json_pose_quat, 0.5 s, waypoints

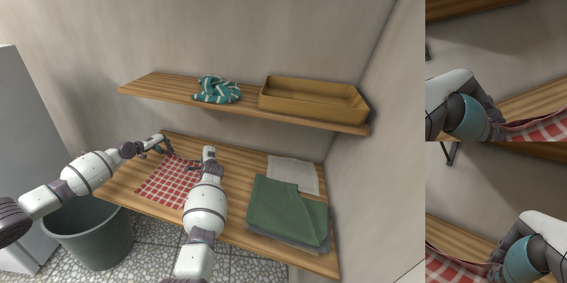R 996 -103 827, 46 34 -82, 86 9 51, 0, tips 21 47 154, 31 65 156, 6 63 156. L 1000 105 829, 46 -36 -81, -85 8 -52, 0, tips 22 -47 155, 31 -64 155, 6 -61 154. Base. Camera 246 -393 1504, 78 26 -57, 33 -94 2
{"right": {"position": [0.996, -0.103, 0.827], "rotation": [0.071, 0.611, 0.734, 0.288], "gripper": 0.000, "thumb": [0.021, 0.047, 0.154], "index": [0.031, 0.065, 0.156], "middle": [0.006, 0.063, 0.156]}, "left": {"position": [1.000, 0.105, 0.829], "rotation": [0.065, -0.608, 0.732, -0.302], "gripper": 0.000, "thumb": [0.022, -0.047, 0.155], "index": [0.031, -0.064, 0.155], "middle": [0.006, -0.061, 0.154]}, "base": [0.000, 0.000, 0.000]}

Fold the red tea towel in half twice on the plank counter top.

{"right": {"position": [0.965, -0.103, 0.877], "rotation": [0.069, 0.612, 0.734, 0.286], "thumb": [0.023, 0.071, 0.147], "index": [0.029, 0.048, 0.150], "middle": [0.006, 0.056, 0.152]}, "left": {"position": [0.968, 0.105, 0.879], "rotation": [0.063, -0.609, 0.732, -0.301], "thumb": [0.024, -0.072, 0.146], "index": [0.029, -0.049, 0.150], "middle": [0.006, -0.056, 0.151]}}
